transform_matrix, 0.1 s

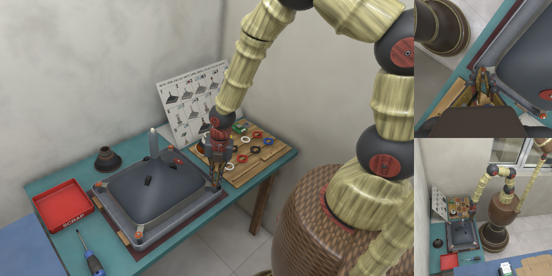R 459 11 70, 1 0 -100, 86 52 1, 8. Base. Camera 81 609 834, 45 -63 -63, -79 -61 5
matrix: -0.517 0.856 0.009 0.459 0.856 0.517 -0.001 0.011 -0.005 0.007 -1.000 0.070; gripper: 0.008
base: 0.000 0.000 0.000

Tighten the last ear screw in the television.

matrix: -0.002 1.000 0.011 0.456 1.000 0.002 0.001 0.010 0.001 0.011 -1.000 0.069; gripper: 0.000
